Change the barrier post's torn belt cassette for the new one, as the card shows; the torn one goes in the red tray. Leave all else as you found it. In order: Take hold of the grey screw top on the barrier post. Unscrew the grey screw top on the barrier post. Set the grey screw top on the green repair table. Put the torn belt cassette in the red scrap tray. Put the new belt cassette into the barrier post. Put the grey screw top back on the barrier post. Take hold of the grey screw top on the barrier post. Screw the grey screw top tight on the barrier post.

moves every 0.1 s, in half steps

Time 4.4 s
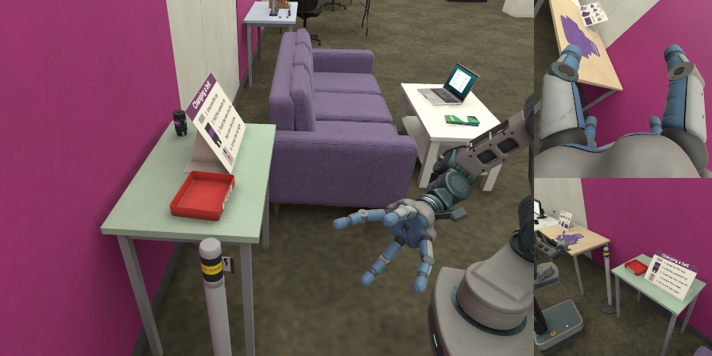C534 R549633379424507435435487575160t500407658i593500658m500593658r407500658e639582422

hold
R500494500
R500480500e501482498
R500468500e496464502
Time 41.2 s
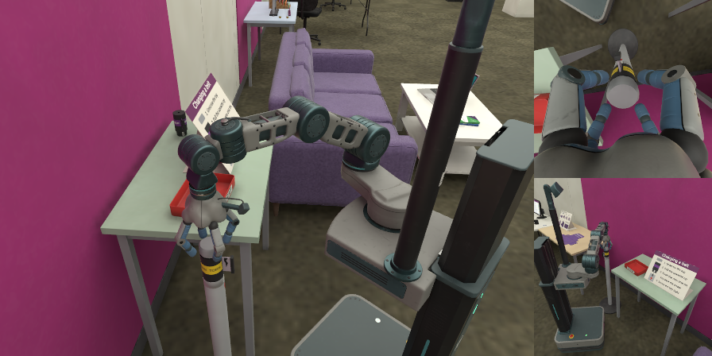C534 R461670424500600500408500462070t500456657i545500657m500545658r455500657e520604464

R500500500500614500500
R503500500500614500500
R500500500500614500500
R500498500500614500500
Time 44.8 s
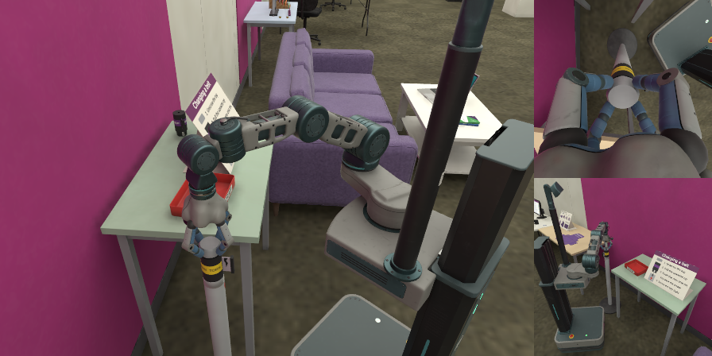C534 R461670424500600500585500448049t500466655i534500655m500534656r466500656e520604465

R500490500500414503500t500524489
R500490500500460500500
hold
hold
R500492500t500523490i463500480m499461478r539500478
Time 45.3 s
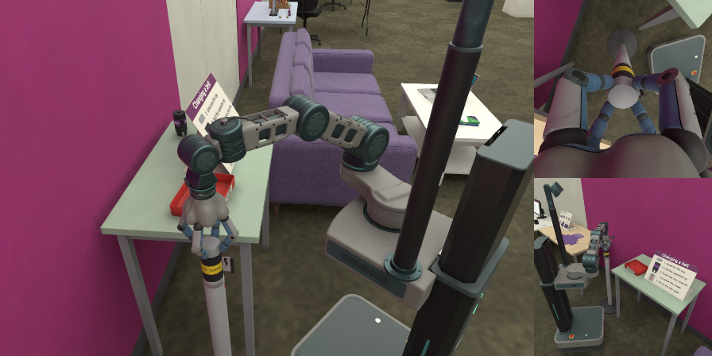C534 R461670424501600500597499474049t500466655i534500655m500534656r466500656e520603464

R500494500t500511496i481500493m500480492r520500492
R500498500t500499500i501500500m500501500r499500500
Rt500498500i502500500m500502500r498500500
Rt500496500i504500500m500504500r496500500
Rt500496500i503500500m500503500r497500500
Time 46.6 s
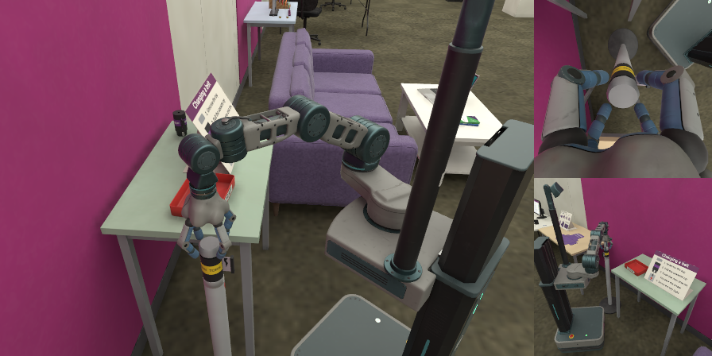C534 R461670424500600500559500419069t500456657i544500657m500544658r456500657e521603464

R500502500500618500500i501500500e497506497
R500500500500618500500
R502500501500618500500e498506499
R500498500500616500500
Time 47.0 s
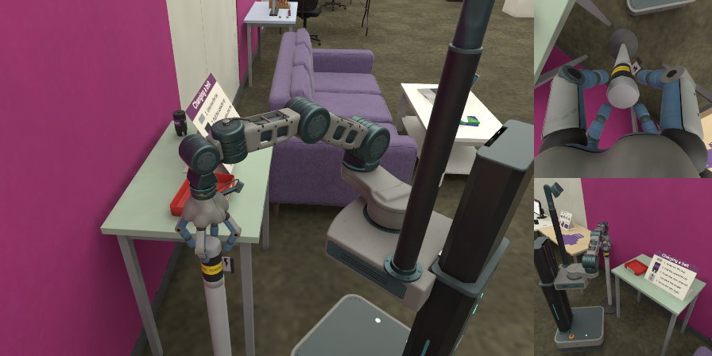C534 R461670424500600500476500403070t500455657i544500657m500544658r456500657e521604464

R500500500500616500500
R500500500498618499500
R502500501498618499500
R500500503500618500500m500499500e503498503
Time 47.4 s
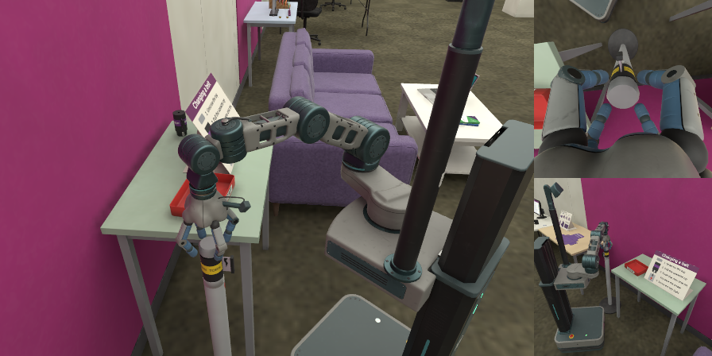C534 R461670424500600500410500456070t500455657i544500657m500544658r456500657e521604464

R500500500500618500500t500504499i494500499m500493499r506500499
R500500500500618500500t500504500i496500500m500495500r504500500
R499500502500616500500t500511500i489500500m500490500r511500500
R500498500500608500500t500508498i487500497m500487496r513500497
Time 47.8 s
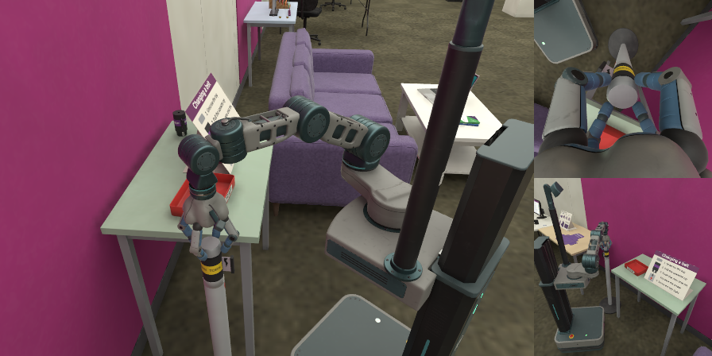C534 R461670424500600500408500539054t500463657i537500657m500536657r463500657e521604464

R500498500499570502500t500503500i498500500m500496500r503500500
Rt500503500i495500499m500494499r505500499
Rt500515495i478500492m500478491r522500491
Rt500526489i462500481m500462480r538500481
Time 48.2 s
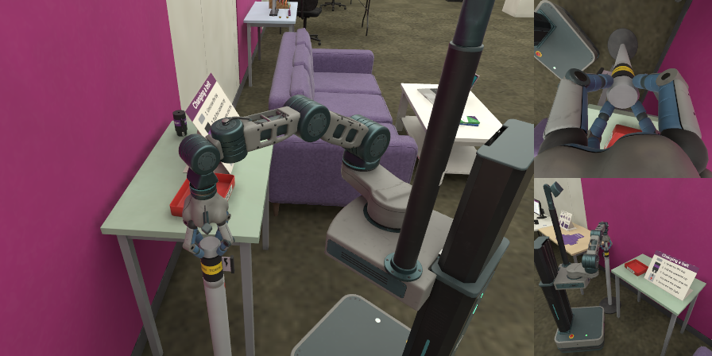C534 R461670424500600500418500558049t500466657i534500657m500534657r466500657e521603464

R500498500500492500500t500526487i461500478m500460477r540500478
R500498500500452500500t500524489i464500480m500462479r537500480e500508500
R500498500500408500500t500523490i465500482m500464481r535500482
R500498500500386500500t500522490i466500482
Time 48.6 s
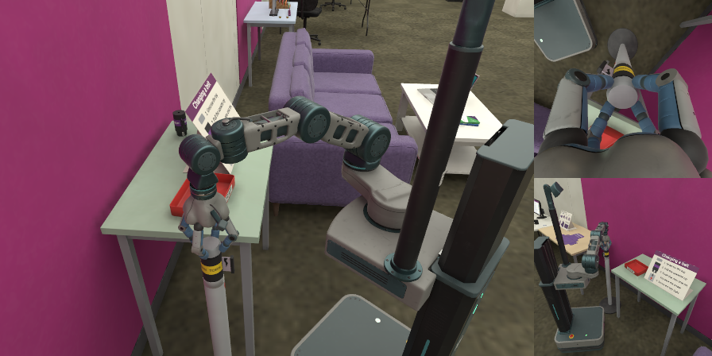C534 R461670424500600500401500516048t500466656i534500656m500533657r467500656e521604464

R500498500500382500500i466500483m500465482e496504499
R500498500500382500500i467500483r534500483
R502498501501382498500
R500498500501382498500e498504499
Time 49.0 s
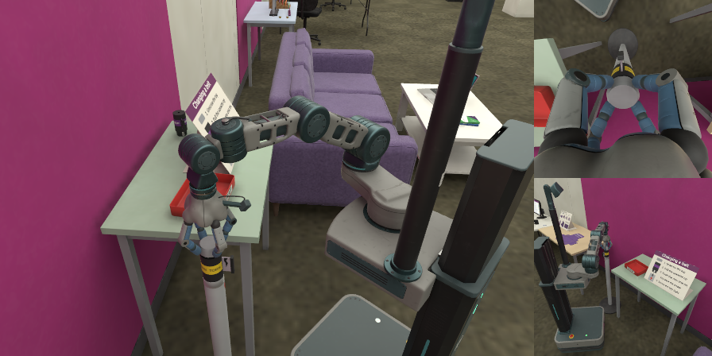C534 R461670424500600500424500434048t500467656i534500656m500533657r466500656e521604465

R500498500500382500500
R502498501500382500500
R500498500500382500500
R501498498500384500500t500521491m500466482
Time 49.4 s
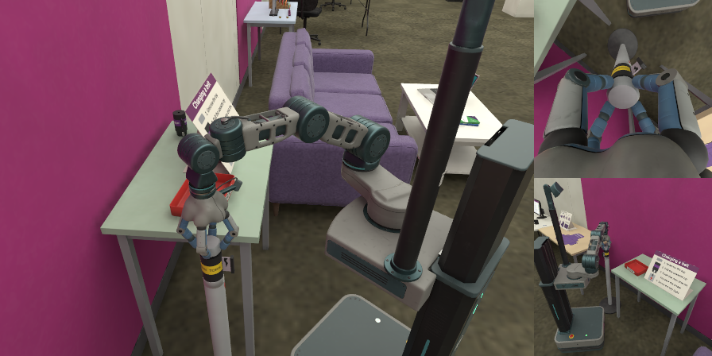C534 R461669424500600500502500400048t500467656i534500656m500533657r467500656e520604465

R500496500500384500500
R502496501502382501500
R500498500502382501500e507500495
R501498498500382500500
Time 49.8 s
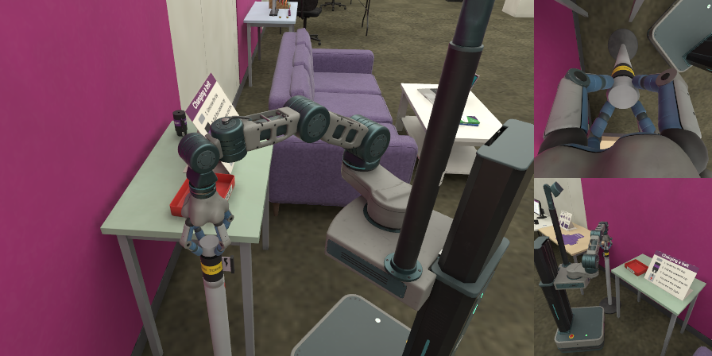C534 R461669424500600500578500437048t500466656i534500656m500533657r467500656e521604464

R500498500500390500500
R500498500500430500500
hold
hold
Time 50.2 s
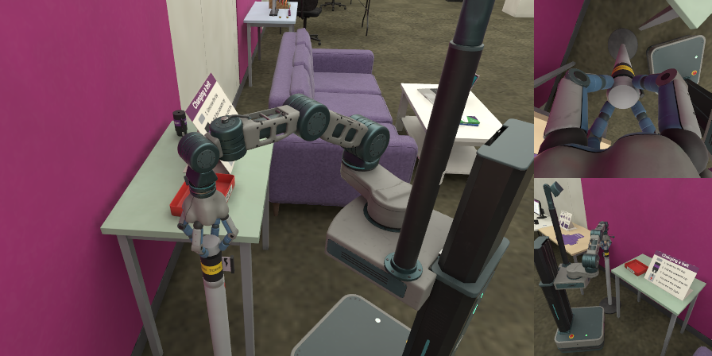C534 R461669424500600500597500474048t500466656i534500656m500533657r467500656e521602464

hold
R502470504
R505444515500506503500
R513448549498514506500
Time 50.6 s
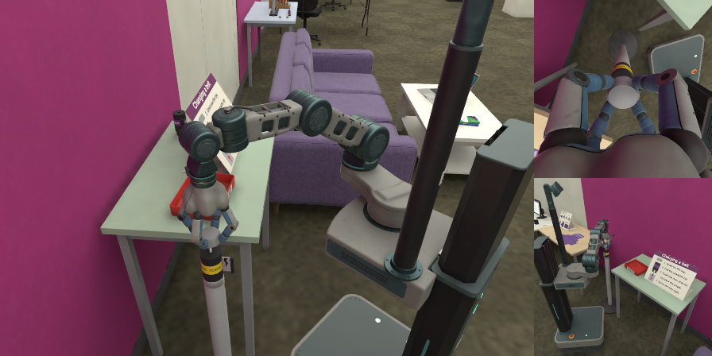C534 R462661426499600500596501471048t500466656i534500656m500533657r466500656e522600465

R524472582499522507500
R529492603498528509500
R529506603499530510500e577478555
R529514600498532509500
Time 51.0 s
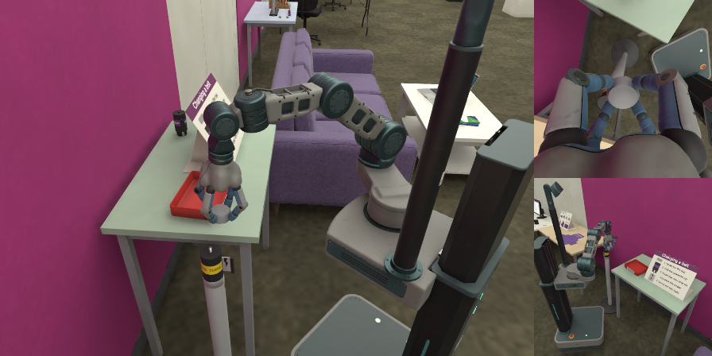C534 R467661447492600499588507452048t500466656i534500656m500533657r467500656e536593477

R527516596499534507500
R526518595499536502500
R526522595498536496500
R525530596499536492500
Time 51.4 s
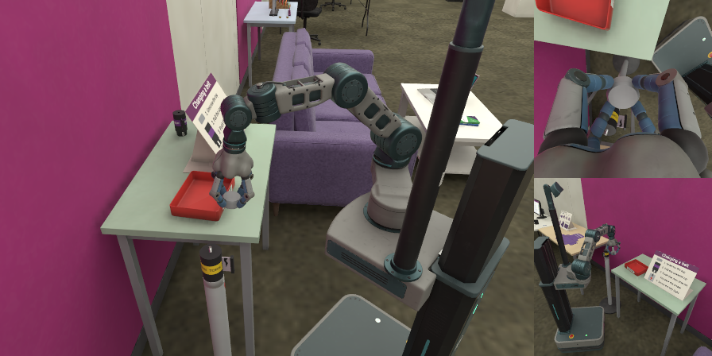C534 R473665468491600500572507431048t500466656i534500656m500533657r467500656e547590485

R523538592499534492500e510510531
R521556577498530490500e503524527
R517574560498528490500
R510578540499522492500
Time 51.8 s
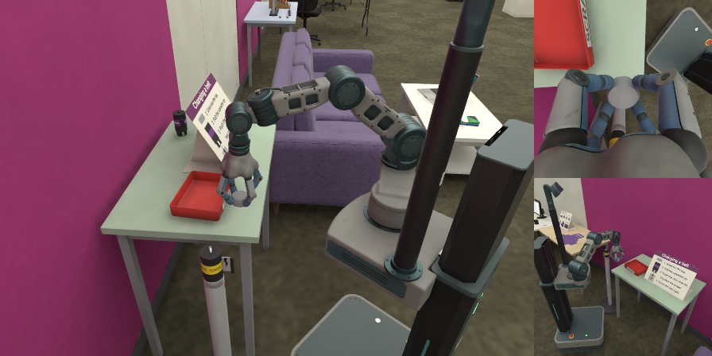C534 R477679483499600500555501416048t500466656i534500656m500533657r467500656e548594491

R504572522500514494500
R502558510
R500542503500502500500
R502522501
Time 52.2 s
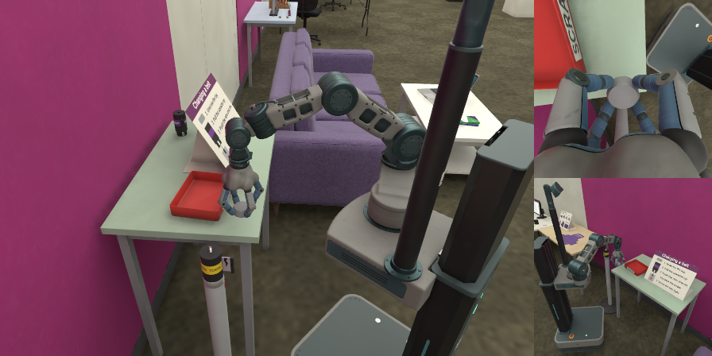C534 R478690485501600500551500414048t500466656i534500656m500533657r467500656e544599492

hold
R500500500
hold
hold
hold
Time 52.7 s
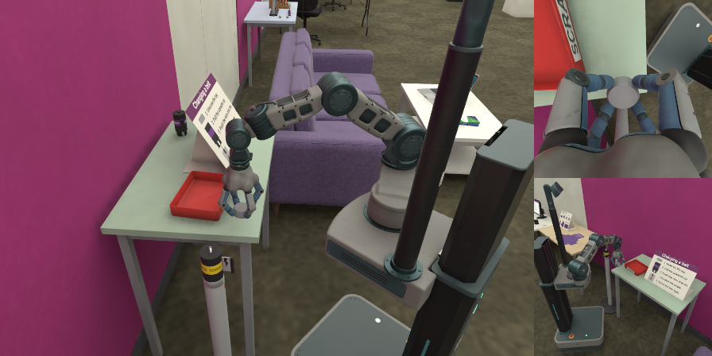C534 R478690485500600500551500414048t500466656i534500656m500533657r467500656e544599492

R501518498
R501536498
R500544500
R500540500
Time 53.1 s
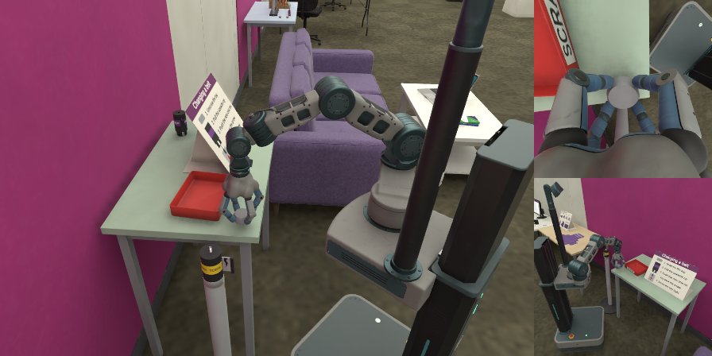C534 R478698485500600500551500414048t500466656i534500656m500533657r467500656e543601492

R502534501e494524498
R500526500e497520497
R500514500
hold
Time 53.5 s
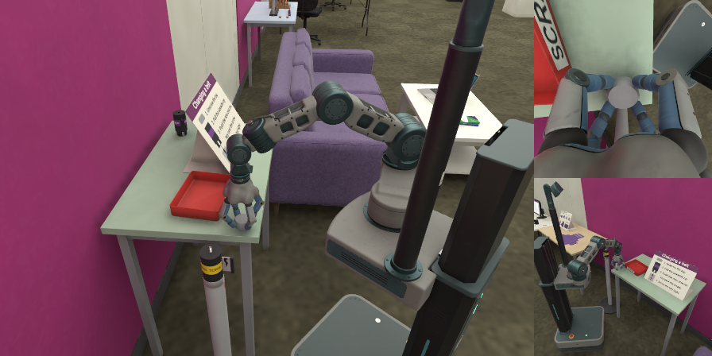C534 R477702485500600500551500414048t500466656i534500656m500533657r467500656e541605492

hold
hold
R500502500
R500506500
R500508500
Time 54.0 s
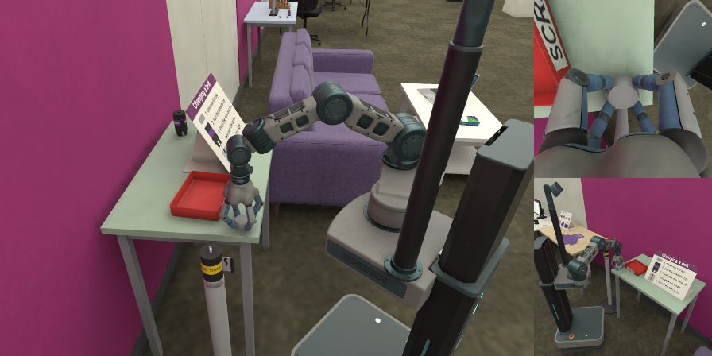C534 R478703485500600500551500414048t500466656i534500656m500533657r467500656e541605492

R500510500
R500510500
R500510500
R500500500
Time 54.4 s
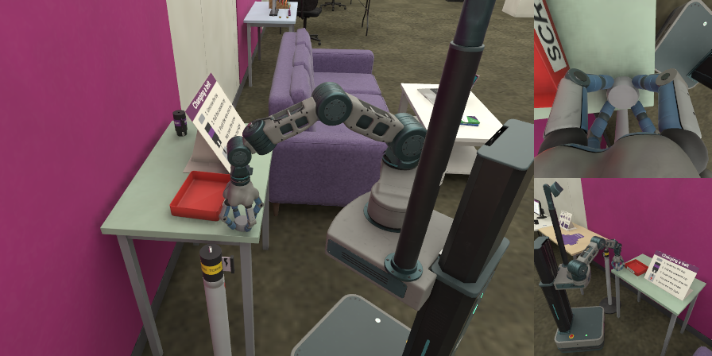C534 R477704485500600500551500414048t500466656i534500656m500533657r467500656e541606492

hold
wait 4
Rt500510497i482500493m500482493r518500493
R502500501t500501500i501500500m500499500r501500500
Rt500498500i502500500m500502500r498500500
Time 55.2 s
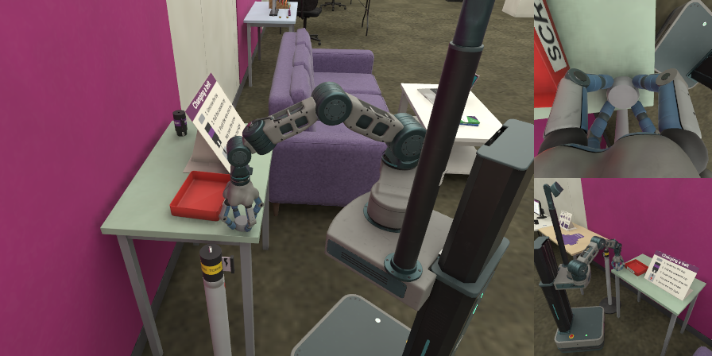C534 R477704485500600500551500414050t500465657i535500656m500534657r466500657e541605492

Rt500496500i504500500m500504500r496500500
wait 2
Rt500499500i502500500m500503500r498500500
Rt500498500i502500500r497500500
Rt500498501i502500501
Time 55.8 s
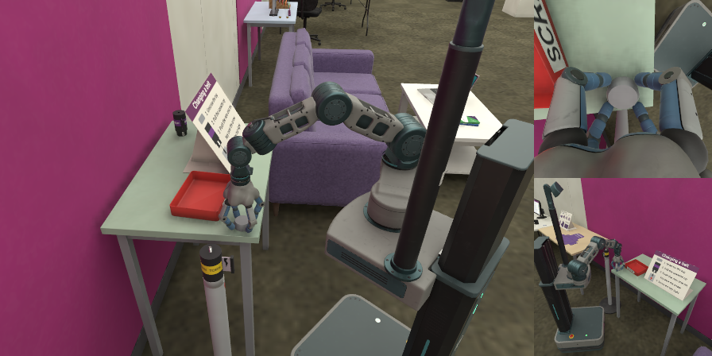C534 R478704485500600500551500414060t500461657i539500657m500540657r460500657e541605492

Rt500498501i502500501m500502501r498500501
hold
Rt500499500m500501500
hold
R500484500t500488500i512500500m500511500r489500500
R500456500t500485500i515500500m500515500r485500500
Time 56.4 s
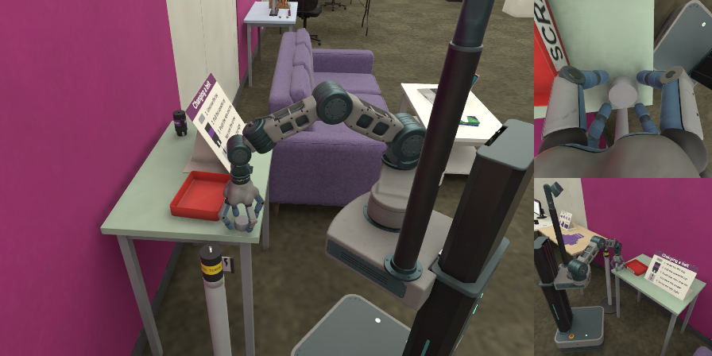C534 R478701485500600500551500414075t500452658i546500658m500546658r454500658e541605492

R500428497500504506500i513500500
R501410496499514513500
R502400491498522520500
R499398486499528526500e562432493
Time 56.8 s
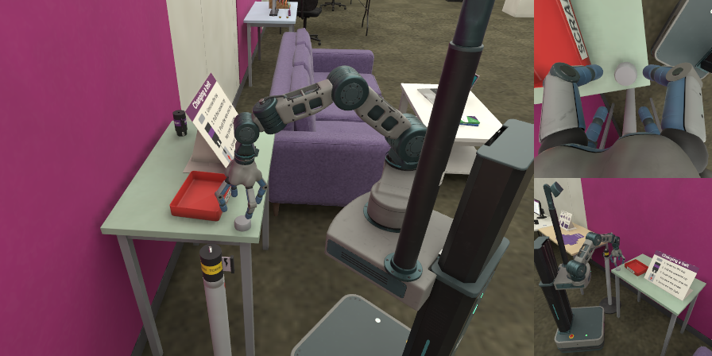C534 R477682484489599500540505409093t500444657i556500658m500556657r444500658e550594491

R497402476497532527500e559428493
R495410463493536529500e552432495
R491422450490538526500e541448493
R486436434486538525500e525460493
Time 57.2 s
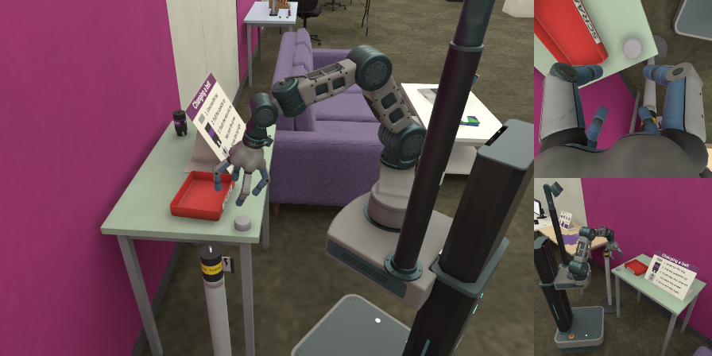C534 R475664475469595501513505401093t500444657i556500658m500556657r444500658e562580490

R483452419483538520500e508470491
R486466413477540514500e494478489
R493474408475540510500e488484487
R502476403473538506500e488488484
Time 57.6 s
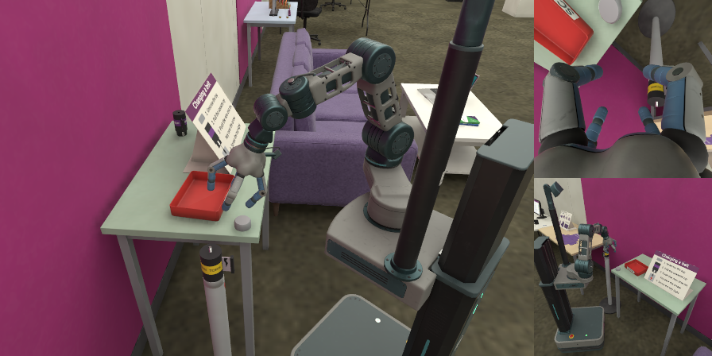C534 R473656456458591497484489402093t500444657i556500658m500556657r444500658e562575488

R513480400473536503500e490490484
R523486401476536503500e490488484
R524504406478534504500e483490480
R514532411481530507500e472498468
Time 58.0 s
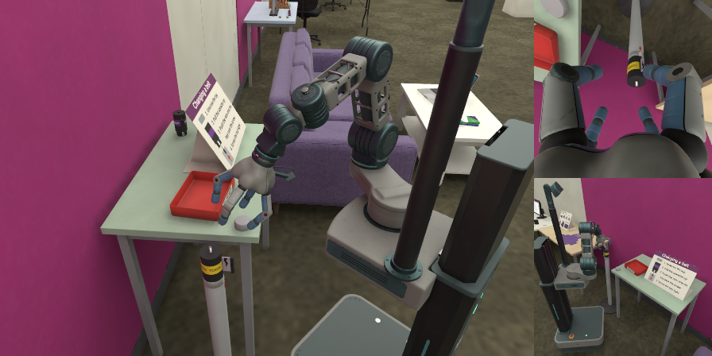C534 R477655435454588492460471413093t500444657i556500658m500556657r444500658e559573484

R501554432483526507500e466506460
R490562457488520508500e466512460
R484558478492512506500
R484550491
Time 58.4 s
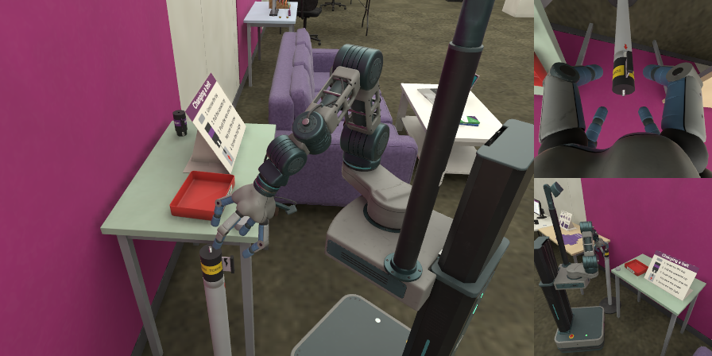C534 R474668426449586492451463421093t500444657i556500658m500556657r444500658e552575475

R487532497
R496514499499500502500
hold
R502500501500500500500
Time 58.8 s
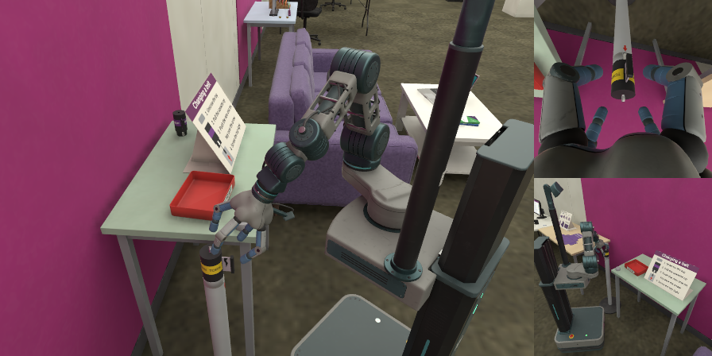C534 R473671426448585491451462422093t500444657i556500658m500556657r444500658e550577473

hold
hold
R484516500
R469534496t500506500i494500500m500494500r506500500
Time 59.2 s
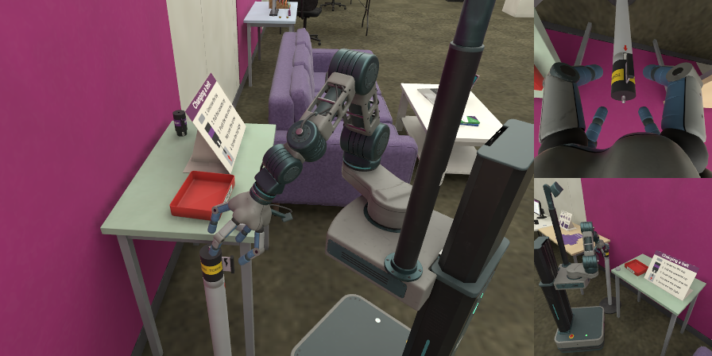C534 R471673426449585491451463421093t500444657i556500658m500556657r444500658e549577473

R460542494t500503500i495500500m500495500r505500500
R460538494t500514498i479500496m500479496r521500496
R467532495t500505500i495500500m500495500r505500500
R474528496t500505500i496500500m500497500r504500500
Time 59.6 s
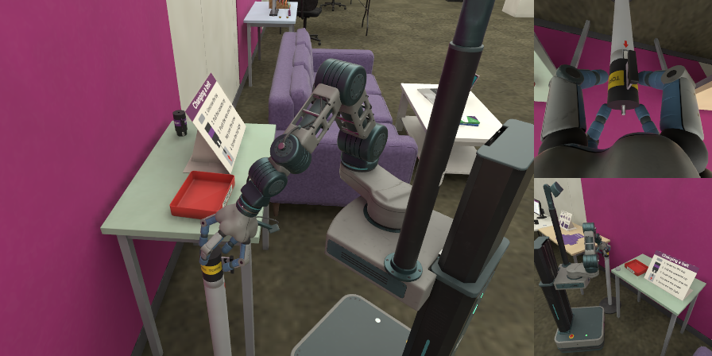C534 R464681425449585491451463421072t500454657i543500657m500545656r455500657e541582468

R484520500t500505499i492500499m500490499r510500498
Rt500517495i474500492m500473492r527500492
Rt500520494i469500489m500468489r531500489
Rt500500502i505500502m500505502r495500502
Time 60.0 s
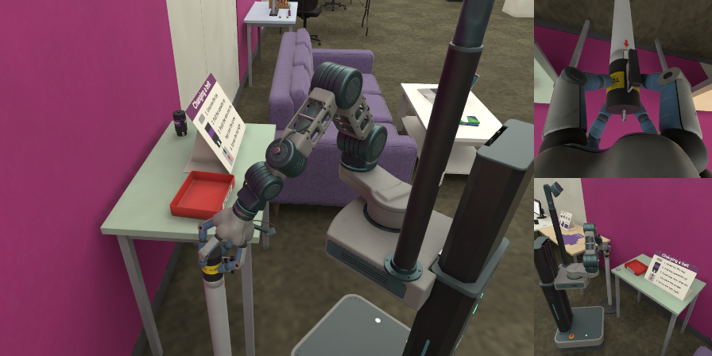C534 R462682424449585491451462421053t500464654i536500656m500537656r464500655e539583467

Rt500504500i487500497m500487497r513500497
Rt500516495i470500487m500469487r531500487
Rt500526488i456500475m500455475r544500475
hold
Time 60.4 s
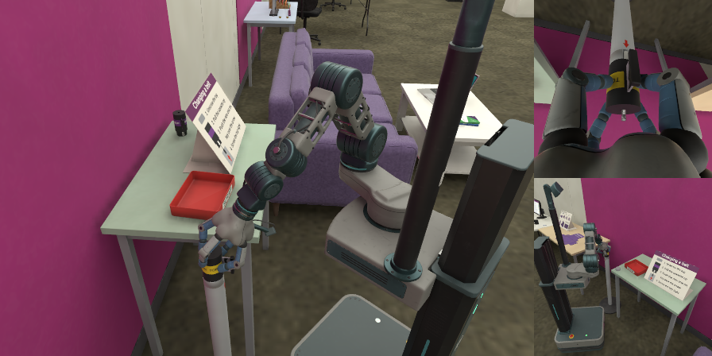C534 R462682424449586491451463421052t500465655i535500656m500536656r464500656e539583467

Ri458500476
hold
hold
R502478501
R502454501
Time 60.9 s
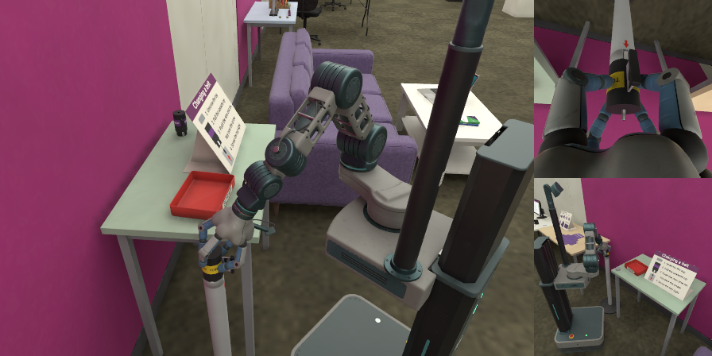C534 R462681424450586491451463421051t500465655i535500656m500536656r464500656e539583467

R502428501
R502416501
R502408501
R500406503
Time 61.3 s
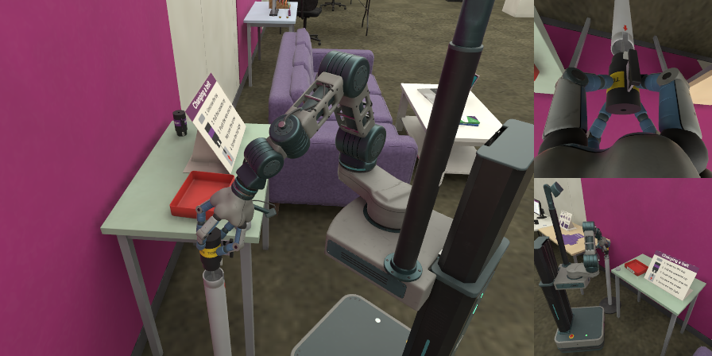C534 R462664424449586491451463421051t500465655i535500656m500536656r465500656e544577472

R499406502
R496408507
R490422536500504500500
R483442571500506500500i459501476r542501476
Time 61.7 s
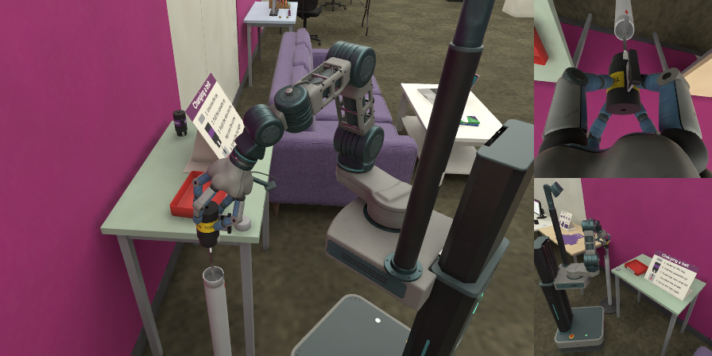C534 R462646427449586491450462422051t500465655i535500656m500536656r465500656e548573477

R476464594500508500500i458501476r542501476
R475482604500508497500t500523490i458501476r542501476
R475498604500508497500i458501476r542501476
R476502606500510497500i459502476r542502476
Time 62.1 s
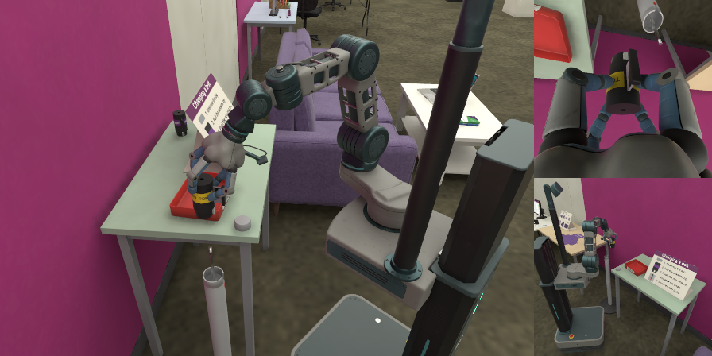C534 R456641449450586494445463425051t500465655i535500656m500536656r465500656e551572486

R476504606501512498500i459502476r542502476
R474506605501512498500i459502476r542502476
R475508604500512500500i459502476r542502476
R477508605498512499500i459502476r542502476
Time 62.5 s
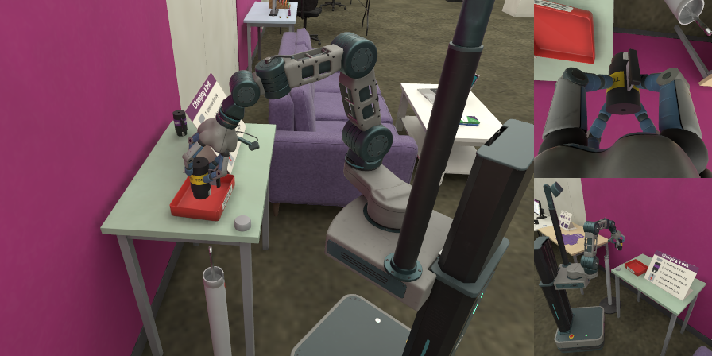C534 R451643471451587499439464430051t500465655i535500656m500536656r465500656e551573491

R476510606500514497500i459502476r542502476e486514525
R474510605501514498500i459502476r542502476
R475512604500512500500i459502476r542502476
R475512604500512500500i459502476r542502476
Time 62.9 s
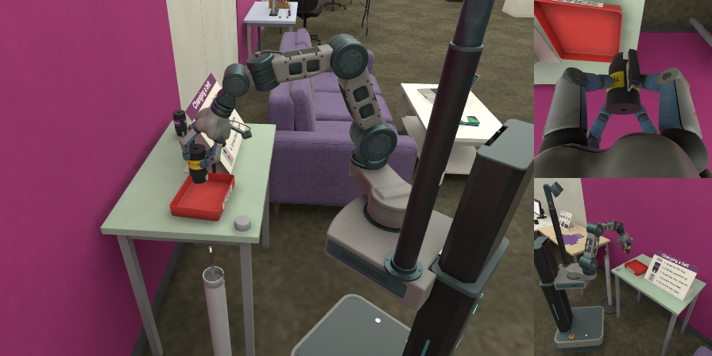C534 R446646494452588503432465436051t500465655i535500656m500536656r465500656e548575497

R477522602500512500500i459502476r542502476
R478532598500510500500i459502476r542502476
R480552583502510501500i459502476r542502476
R484570566502508501500i459502476r542502476
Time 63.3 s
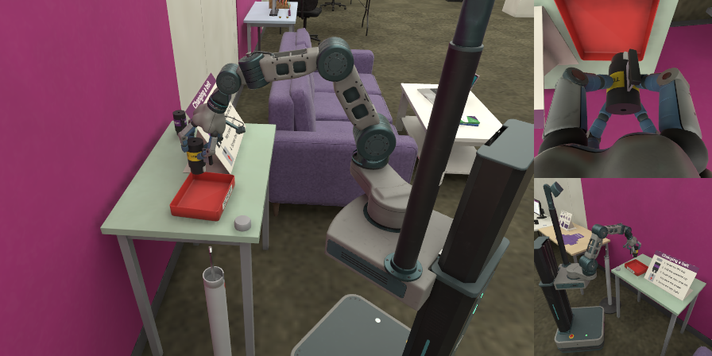C534 R441653515453588507427465442051t500465655i535500656m500536656r465500656e541579503

R491578543500506500500i459502476r542502476
R496578526500506500500i459502476r542502476
R498568511i459502476r542502476
R500552503i459502476r542502476e488524505
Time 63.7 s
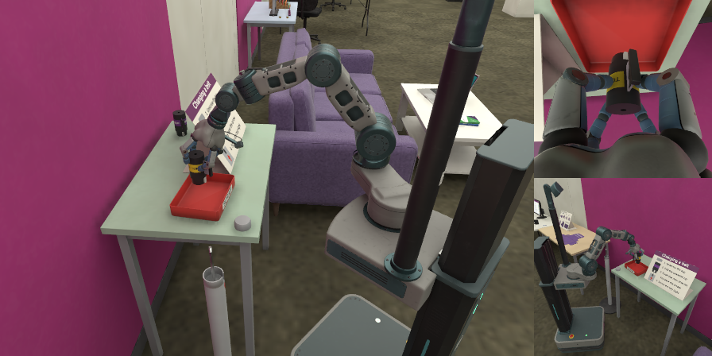C534 R439669522453588509424465444051t500465655i535500656m500536656r465500656e535584506

R501528498i459503476r542503476e496514502
Ri459503476r542503476
Ri459503476r542503476
Ri459503476r542503476
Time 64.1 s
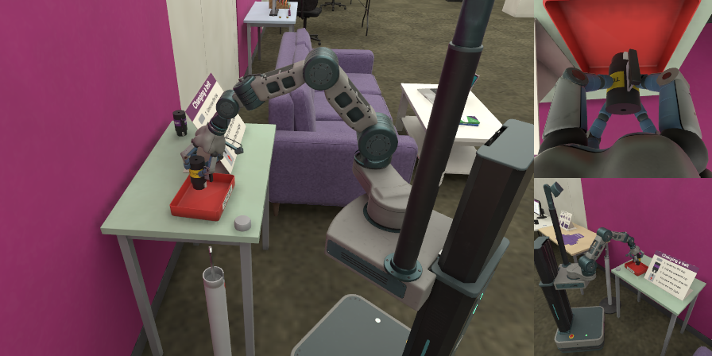C534 R439673521453588509424465444051t500465655i535500656m500536656r465500656e535586506

Ri459503476r542503476
Ri459503476r542503476
R500502500i459503476r542503476
R500518500i459503476r542503476
R500538500i459503476m500457475r542503476
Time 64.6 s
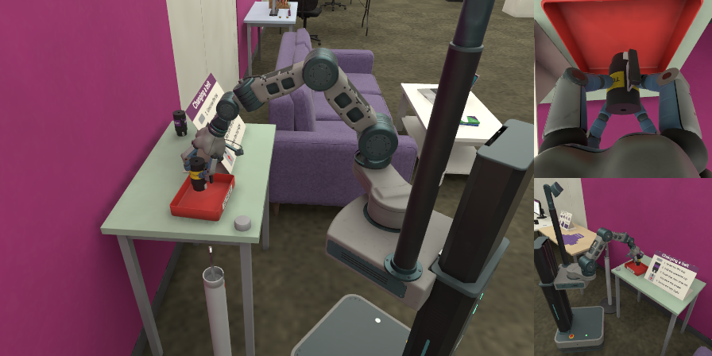C534 R439676521453588509424465444051t500465655i535500656m500536656r465500656e534587506

R500548500i459503476r542503476
R503546500i459503476r542503476
R503536500i459503476r542503475
R501526498i459503476r542503475
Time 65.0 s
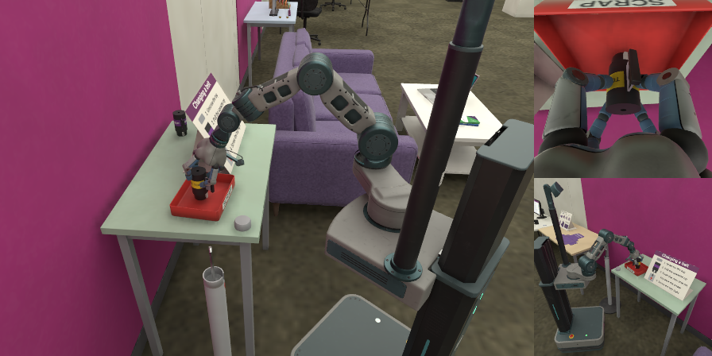C534 R439685521453588509424465444051t500465655i535500656m500536656r465500656e531590507

R500512500i459503476r542503475
Ri459503476r542503475
Ri459503476r542503475
Ri459503476m500457474r542503475
R500500500t500517493i467503484m500466483r533503484
Rt500506498i488501496m500488496r512501496
Rt500499500i501500500m500501500r499500500
Rt500497500i503500500m500503500r497500500
Rt500496500i505500500m500504500r496500500
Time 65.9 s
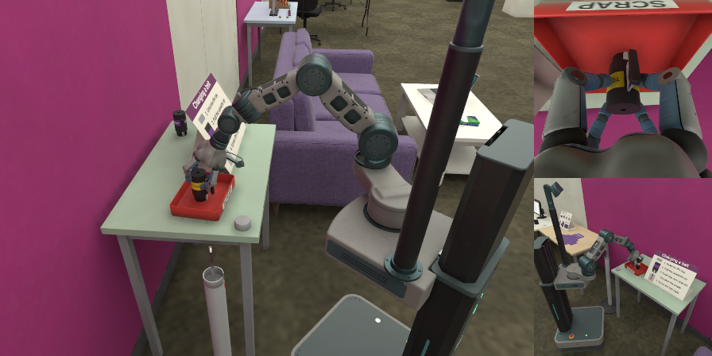C534 R439686522453588509424465444056t500463655i537500656m500538657r462500656e530591507

Rt500489501i511500500m500510500r490500500
Rt500490502i510500501m500509501r490500501
Rr493500501
hold
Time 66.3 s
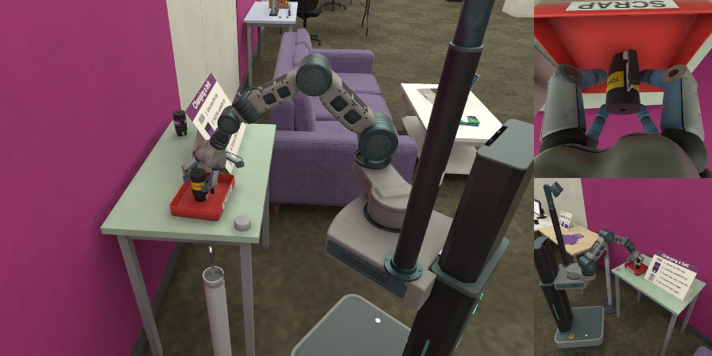C534 R439686521453588509424465444076t500452657i548500657m500548657r452500657e530591507

hold
R508472499t500495500i506500500m500506500r494500500
R517440496
R524414494500504500500
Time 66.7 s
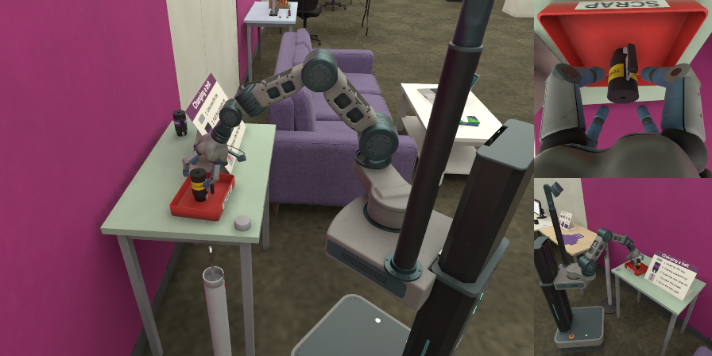C534 R442678521453588509424465445085t500448657i552500657m500552657r448500657e534587506

R522408493498512499500
R511410494498528499500
R498418493497544497500
R487428491498552499500
